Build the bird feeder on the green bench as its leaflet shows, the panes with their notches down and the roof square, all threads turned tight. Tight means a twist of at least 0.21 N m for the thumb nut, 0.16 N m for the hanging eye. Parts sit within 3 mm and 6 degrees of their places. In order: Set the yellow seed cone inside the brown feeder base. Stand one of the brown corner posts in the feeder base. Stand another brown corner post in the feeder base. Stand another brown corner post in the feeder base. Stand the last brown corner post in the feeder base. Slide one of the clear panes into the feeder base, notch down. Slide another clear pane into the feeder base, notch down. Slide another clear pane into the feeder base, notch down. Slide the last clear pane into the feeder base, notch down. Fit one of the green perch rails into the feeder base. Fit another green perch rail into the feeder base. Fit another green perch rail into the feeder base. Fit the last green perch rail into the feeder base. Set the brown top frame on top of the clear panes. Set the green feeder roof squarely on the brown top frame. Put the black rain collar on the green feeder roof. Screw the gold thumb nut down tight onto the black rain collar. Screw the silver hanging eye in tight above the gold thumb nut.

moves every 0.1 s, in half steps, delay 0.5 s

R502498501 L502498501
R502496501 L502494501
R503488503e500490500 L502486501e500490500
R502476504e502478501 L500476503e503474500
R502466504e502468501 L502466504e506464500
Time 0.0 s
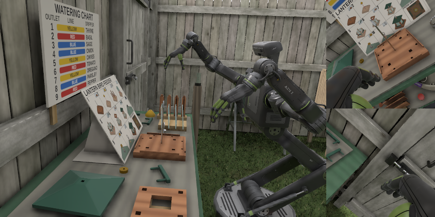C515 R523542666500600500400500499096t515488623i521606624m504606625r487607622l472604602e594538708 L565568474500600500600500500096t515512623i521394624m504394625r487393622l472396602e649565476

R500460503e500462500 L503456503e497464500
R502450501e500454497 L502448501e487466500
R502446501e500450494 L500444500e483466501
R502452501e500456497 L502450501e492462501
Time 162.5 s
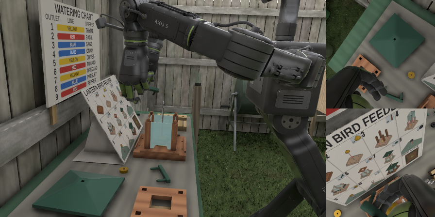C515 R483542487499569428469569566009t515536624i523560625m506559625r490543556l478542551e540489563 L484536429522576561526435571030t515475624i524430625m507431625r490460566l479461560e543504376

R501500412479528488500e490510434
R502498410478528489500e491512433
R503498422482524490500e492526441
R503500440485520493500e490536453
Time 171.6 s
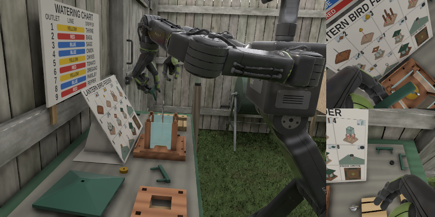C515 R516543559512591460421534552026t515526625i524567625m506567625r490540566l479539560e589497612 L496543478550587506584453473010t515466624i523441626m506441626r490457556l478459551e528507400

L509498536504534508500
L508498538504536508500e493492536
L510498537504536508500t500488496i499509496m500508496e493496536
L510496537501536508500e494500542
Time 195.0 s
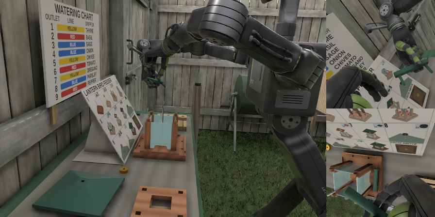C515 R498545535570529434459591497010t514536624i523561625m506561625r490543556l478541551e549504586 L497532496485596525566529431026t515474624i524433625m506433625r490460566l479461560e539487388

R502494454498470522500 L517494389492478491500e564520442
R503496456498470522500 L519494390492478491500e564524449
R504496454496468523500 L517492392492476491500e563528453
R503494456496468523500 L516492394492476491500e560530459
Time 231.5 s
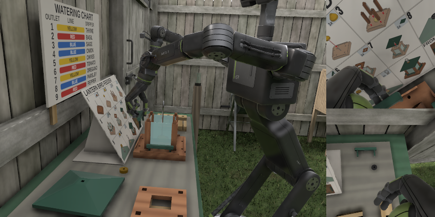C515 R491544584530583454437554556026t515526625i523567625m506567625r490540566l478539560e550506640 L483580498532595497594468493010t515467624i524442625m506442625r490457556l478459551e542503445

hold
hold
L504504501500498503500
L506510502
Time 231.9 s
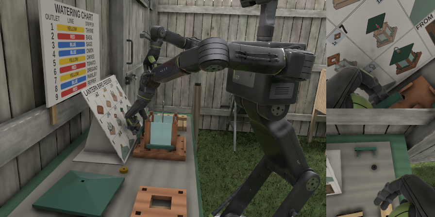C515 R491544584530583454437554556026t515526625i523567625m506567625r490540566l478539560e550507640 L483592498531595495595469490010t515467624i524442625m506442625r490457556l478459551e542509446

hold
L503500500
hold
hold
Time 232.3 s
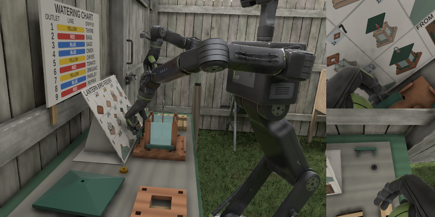C515 R491544584530583454437554556026t515526625i523567625m506567625r490540566l478539560e550507640 L483593499530595495595470490010t515467624i524442625m506442625r490457556l478459551e541509446

L501498498500498503500
L500500497499496504500e500506500
Lt502488497e501506498
hold
hold
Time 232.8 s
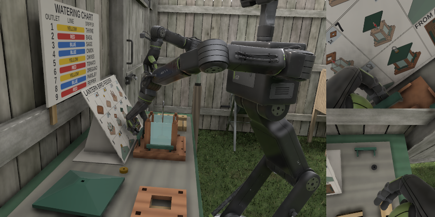C515 R491544584530583454437554556026t515526625i523567625m506567625r490540566l478539560e550507640 L483594499530595495595470491010t515467624i524442625m506442625r490457556l478459551e541509446

hold
L504502498
L504508498
L504508498
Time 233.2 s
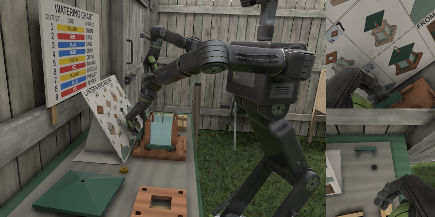C515 R491544583530583454437554556026t515526625i523567625m506567625r490540566l478539560e550506640 L483594499528596495596472493010t515467624i524442625m506442625r490457556l478459551e541510446

hold
hold
hold
L503504500500500497500
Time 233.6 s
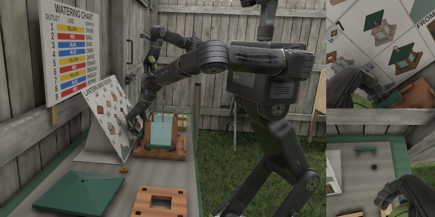C515 R491544584530583454437554556026t515526625i523567625m506567625r490540566l478539560e550507640 L483595499528596495596472493010t515467624i524442626m506442625r490457556l478459551e541511446

L501510498t501490497i499505498m500505498
L501508498500500497500t500497499i500502499m500502499
L504502498t500501500i500499500m500499500
Lt500503500i500496500m500497500
Lt500504500i500494500m500495500
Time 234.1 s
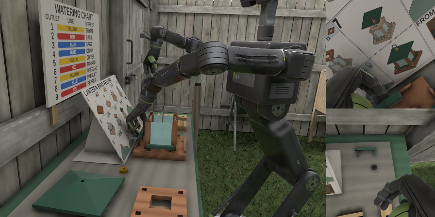C515 R491544584530583454437554556026t515526625i523567625m506567625r490540566l478539560e550507640 L483596499528596495596472493010t515467624i524442626m506442625r490457556l478459551e541511446

Lt500506500i500490500m500493500r500502503l500500503
Lt500503500i500490501r500503504l500501503
Lt501500500i500490501m501495500r500502506l501502506
Li500497500l500501503
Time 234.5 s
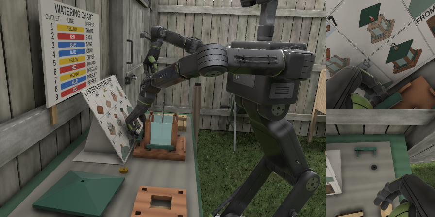C515 R491544584530583454437554556026t515526625i523567625m506567625r490540566l478539560e550506640 L483597499530595495595470493014t515470624i524441625m506440626r490457556l478459551e541512447

Lt500499500i500502500m501496501
Lm500496501r500500502l500500502
Lm500495501r500500502
Li500501500m500496501r500500502
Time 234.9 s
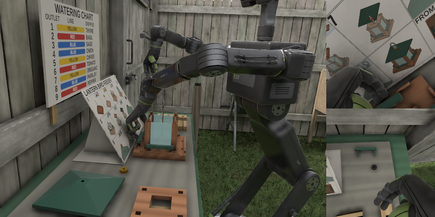C515 R491544584530583454437554556026t515526625i523567625m506567625r490540566l478539560e550506640 L483597499530595495595470493025t515474624i524431625m506436625r490460561l478460555e541513447

Lr500500502l501500501
Lm500499501l501500501
hold
Ll500500501
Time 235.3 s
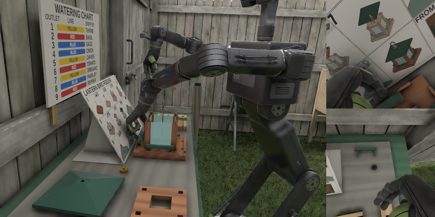C515 R491544583530583454437554556026t515526625i523567625m506567625r490540566l478539560e550506640 L483598499530595495595470493025t515473624i524433625m506433625r490460564l478460558e541513447

R500500500502498501500i500501500m500501500 L503494500
R485516503506494508500 L497470500m500501500
R465534505511488515500 L492444501
R448550509513482519500 L493426499502502501500m500502499
R440560512515478523500 L498418496502506501500
R437564513518478525500 L497426487503518503500
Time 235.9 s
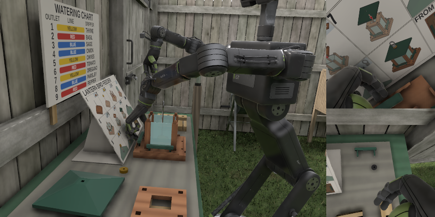C515 R491544584530583454437554556027t515526625i523567625m506567625r490540566l478539560e550507640 L483597499530595495595470493026t515473624i524433625m506431626r490460566l479461559e541512447

R439564511517478527500 L494442482506530502500e511482475
R437564510517478527500 L492454478507536504500e510492472
R437564513517478527500 L494458479508538506500e509502471
R437564513517478527500 L495458481506536505500e508506475
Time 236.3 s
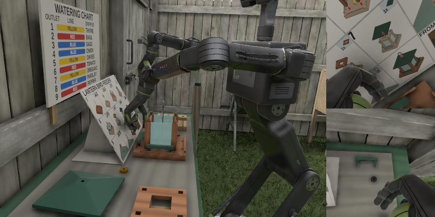C515 R481553586526589463426543553027t515526625i523568625m506568625r490540566l478539560e548507639 L481586499529595495595470491025t515473624i524433625m506433625r490460566l479460559e542508446

R437566513518478525500 L498460480506536505500e509504476
R439564514518478525500 L503460481507536504500e511502478
R439564514517478527500e472518477 L505458481509538505500
R437564513517476527500e466518472 L511458483508538506500
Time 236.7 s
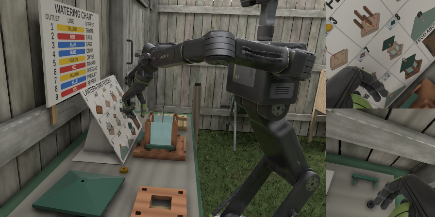C515 R467568589513597478412522543027t515526625i523568625m506568625r490540566l478539560e544510637 L479573495525596493591474469025t515473624i524433625m506433625r490460566l479460559e544503440

R441562511515478526500 L516460484506536505500
R453554510513482522500 L523460488506536505500
R464538509510488516500 L527458489506536505500
R483518504505494509500 L537458490506536505500
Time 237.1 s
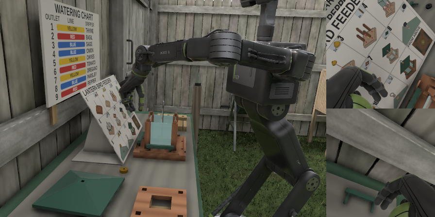C515 R450584594496600494404498526027t515526625i523568625m506568625r490540566l478539560e537514632 L478564491519598492578480441025t515473624i524433625m506433625r490460566l479460559e547503432

R497504500 L548458493507536504500
R503496500500500503500 L556458495507536504500
L562460497506538505500e520492473
L564460499506538505500
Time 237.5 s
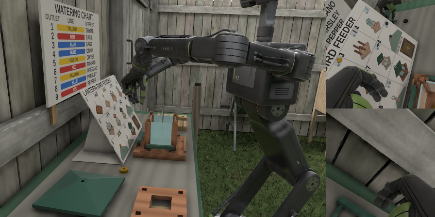C515 R438596596482598502402482512027t515526625i523568625m506568625r490540566l478539560e532519627 L482555488512599492560486421025t515473624i524433625m506433625r490460566l479460559e550504426

L565458500507536504500
L565460500506536502500
L564462499506534502500
L554468498506528502500
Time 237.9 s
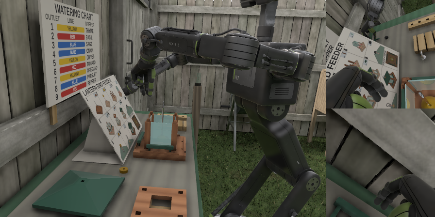C515 R437597596480598502403480510027t515526625i523568625m506568625r490540566l478539560e532520627 L491548487507600494540492409025t515473624i524433625m506433625r490460566l479460559e554504421

L543474499504522501500
L524486499502512501500
hold
L501498498
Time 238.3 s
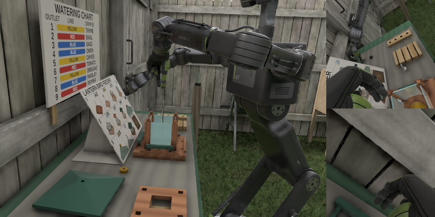C515 R437597596480598502403480511027t515526625i523568625m506568625r490540566l478539560e532520626 L505539487502600497513497401025t515473624i524433625m506433625r490460566l479460559e558503415

L501498498501500498500
hold
R501498498
R503514500500500503500
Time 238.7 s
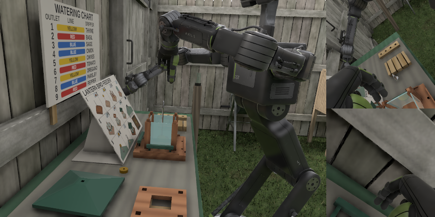C515 R437597596480598502403480511027t515526625i523568625m506568625r490540566l478539560e532520626 L512535488500600500500500400025t515473624i524433625m506433625r490460566l479460559e561503412

R503532500500500506500
R503538500
R501532498
R503516497
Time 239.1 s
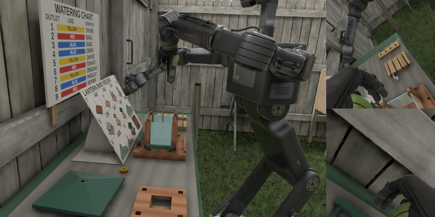C515 R437597596480598502403479511027t515526625i523568625m506568625r490540566l478539560e532520626 L511535488501600500500500400025t515473624i524433625m506433625r490460566l479460559e561504412

Rt500499500
Rt501504500i500495500m500495500
hold
Ri500495500m500495500
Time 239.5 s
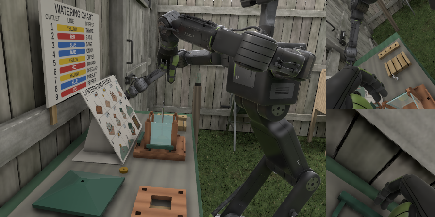C515 R437604597477597502403477511027t515526624i523568625m506568625r490540566l478539560e531525625 L511535488501600500500500400025t515473624i524433625m506433625r490460566l479460559e561503412

Rt500503500i500495500m500494500
Rt500503500i500495500m500495500
Rt500503500i500495500m500494500
Rt500499501i500495500m500499500
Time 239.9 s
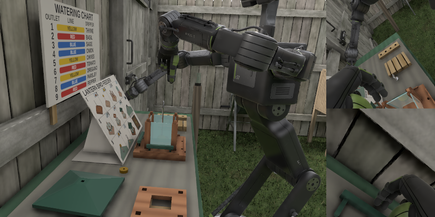C515 R437604596477597502403477511022t514529624i523566625m506566626r490540566l478539560e531525625 L512535487501600500500500400025t515473624i524433625m506433625r490460566l479460559e561503412

Rt501506499i500497499m500497498
Rt502514495i499494497m500494496r500500497l501500498
Rt503520492i498492496m499491495
Rt502519493r500500497l501500497
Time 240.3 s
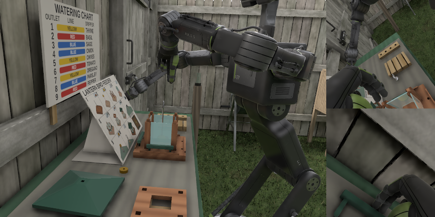C515 R437604596477597502403477511012t515532624i524559626m506559626r490540566l478539560e531525625 L512535487501600500500500400025t515473624i524433625m506433625r490460566l479460559e561504413

Ri498490497m499490496r500500497
Rl501500498
Rr500500497l500500498
hold
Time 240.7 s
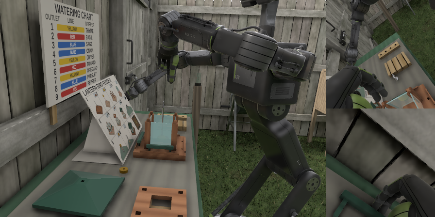C515 R437605596477597502403477511010t515533624i524558625m506558625r490540564l479539558e531525625 L512535488501600500500500400025t515473624i524433625m506433625r490460566l479460559e561504413

Rm500491496r500501497l500500498
hold
Rr500501498l500501498
hold
hold
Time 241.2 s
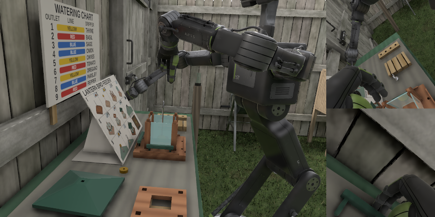C515 R437605596477597502403477511009t515534624i523558625m505558625r490540560l479540555e531525625 L512535488501600500500500400025t515473624i524433625m506433625r490460566l479460559e561503412

R507476501r500501499l500501499 L512502505499508507500t500503500i500497500m500497500
R511446499 L521506512497518516500e503498497
R527420499500496503500 L528506516496524520500i500498500e503498497
R547408497499492502500r499501499 L531508519496526523500e503502497
R558402496499492502500 L535510521495528525500e504504495
R558402493499490502500 L533510520495528525500e503502497
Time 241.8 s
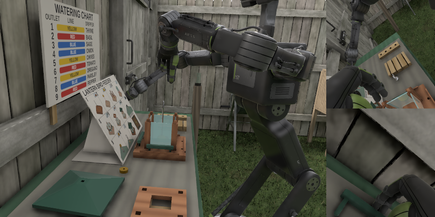C515 R437603596477597502403477510009t515534624i523558625m506558625r490541557l478541552e531524625 L512535488499600500497500400026t515474624i524433625m506433625r490460566l479460559e561504412

R559402492499488502500 L531510519496528523500
R560406490497486500500 L531512519496528523500
R562418482496478502500 L531510519498528524500
R562434473493468505500 L531510519498528524500
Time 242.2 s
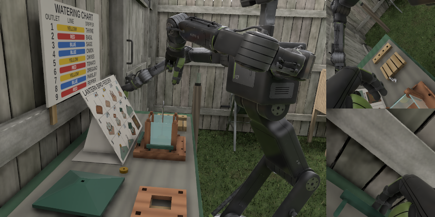C515 R445585596476597501403476507009t515534624i523558625m506558625r490542556l478541551e541517635 L517538492482598499478495402030t515476624i524431625m506430625r490460566l479460559e562503411

R555452468492464506500 L531512519495528525500
R550470469493462505500 L531512519495528525500
R543480468493462505500 L529512519496528523500
R538488467493462505500 L527512517496528523500e499500502
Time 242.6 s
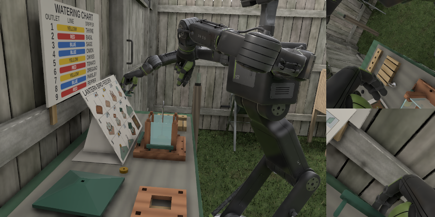C515 R458566594475597496403475496009t515534624i523558625m506558625r489542556l478541551e555514643 L523540497464593502460486409030t515476624i524431625m506430625r490460566l479460559e562504410

R537494466493464505500 L524512518495528525500
R537496466491464505500 L524512518495528525500
R535498467491464505500 L523512519496528523500
R534498469493462505500 L519512518496530523500
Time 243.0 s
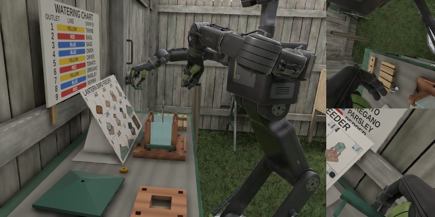C515 R469559587474595484409470471009t515534624i523558625m506558625r489542556l478541551e565516647 L529542501449586508445475420030t515476624i524431625m506430625r490460566l479460559e562506410

R533500467493462505500 L516512518496530523500
R533500467493464505500 L514512517496528523500
R534500466493464505500 L511512517495528525500
R535498464492462506500 L509512518495528525500
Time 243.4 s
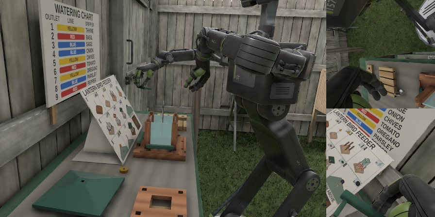C515 R476558579476593471421464449009t515534624i523558625m506558625r489542556l478541551e569517648 L533545506437575518436462434030t515476624i524431625m506430625r490460566l479460559e561506411

R535498464492462506500 L507512519495528525500
R532498464492462506500 L503512518495528525500e490504512
R532498464493464505500 L500512518496528523500e491504511
R534500463493464505500 L500512518496528523500e491506511
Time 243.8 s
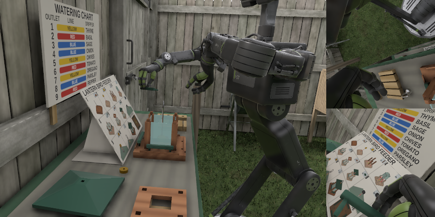C515 R483559572482590461439459432009t515534624i523558625m506558625r489542556l478541551e568517648 L535547511429564531431448450030t515476624i524431625m506430625r490460566l479460559e560508413

R535500464493462505500 L497512519496528523500
R534498466493462505500t501518494i499490496m500492497r500501500 L495512519496528523500
R532498464493464505500 L492512519495528525500
R532500464493464505500 L492512519495528525500
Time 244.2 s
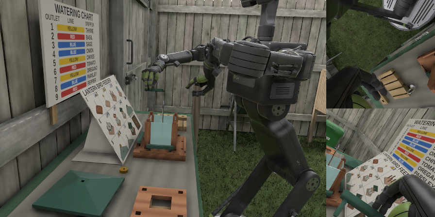C515 R490558564491587452462452421009t515534624i523558625m506558625r489542556l478541551e564516647 L535550516427552544433434467030t515476624i524431625m506430625r490460566l479460559e558509415

R532498464492464506500 L489512519495528525500
R534498463493464505500 L486512520496528523500
R532500464493464505500 L486510520496530523500
R532500464493464505500 L486512520495530525500
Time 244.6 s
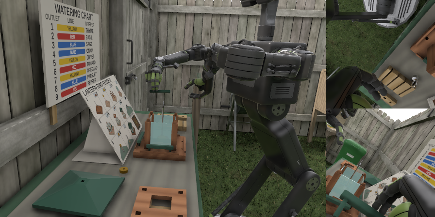C515 R497558557500584446484447417009t514534624i524557625m506558625r490543556l478541551e559515645 L534552521429542557439423481030t515476624i524431625m506430625r490460566l479460559e556511416

R527500471495470503500e468520479 L486512520497528526500e493504505
R521498478496478505500t503519493i498492497 L486510520498528524500e493506512
R515498489499488502500e488510490 L485510521495528525500
Re497506497 L485510521495528525500
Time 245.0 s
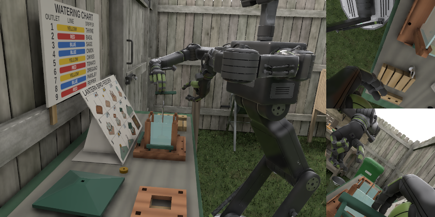C515 R505559548514581443513442420009t514533624i524557625m506558625r490543556l478541551e548516640 L531555527437530572454411497030t515476624i524431625m506430625r490460566l479460559e554514419

L486512520496528523500
L486508520496526523500
L487508515496522520500
L491504511498516514500
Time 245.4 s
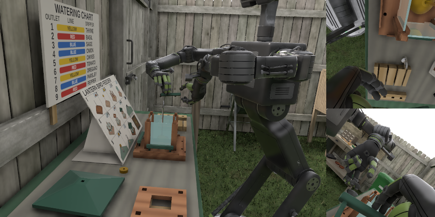C515 R509558544521580444527440425009t514533624i524557625m506558625r490543556l478541551e543518636 L528557532449521584472404508030t515476624i524431625m506430625r490460566l479460559e552515421

L496502505499510507500
hold
hold
hold
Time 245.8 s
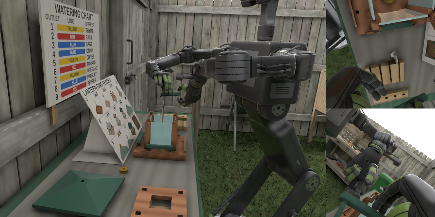C515 R509559544522580444527440425009t514534624i523557625m506558625r490543556l478541551e543519636 L525560537463517592490401514030t515476624i524431625m506430625r490460566l479460559e551515424

L500498516497496500500
L494500532494494500500
Rt504519493m499491496 L492502538496494499500
L492504535496496499500
L493504528
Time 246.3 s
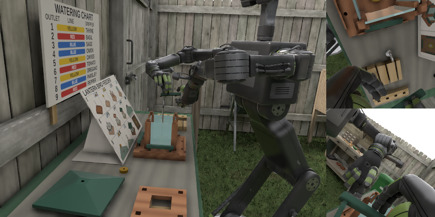C515 R509559544522580444527440425009t514534624i523557625m506558625r490543556l478541551e543519636 L524560538467516593494401515030t515476624i524431625m506430625r490460566l479460559e550515424

L495502519
L498500509
hold
hold
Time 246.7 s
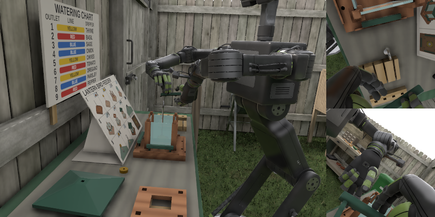C515 R509559544522580444527440425009t514534624i524557625m506558625r490543556l478541551e543519636 L523561543464518591493402517030t515476624i524431625m506430625r490460566l479460559e547515431

Lt500495500i500505500m500505500
hold
Lt500495500i500505500m500505500
Lt500496500i500505500m500505500
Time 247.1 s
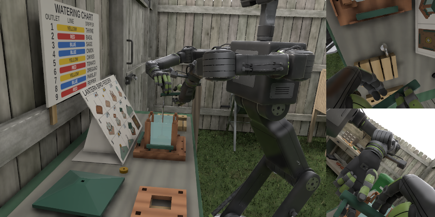C515 R509559544522580444527440425009t515534624i524557625m506558625r490543556l478541551e543519636 L521562548463520591493402518030t515476624i524431625m506430625r490460566l479460559e544515436

Lt500496500i500505500m500505500
Lt500496500i500505500m500505500
Lt500496500i500505500m500505500
Lt500501500i500501500m500505500
